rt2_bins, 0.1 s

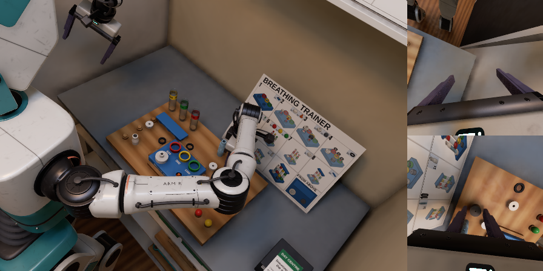R 525 -400 56, 0 0 -100, -100 -5 0, 49. L 455 194 271, -12 44 -89, -30 84 45, 128. Base. Camera -121 -554 993, 57 25 -78, 55 -82 14

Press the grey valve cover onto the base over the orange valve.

0 128 128 127 128 128 128 158 128 128 128 128 128 128 0 128 128 128
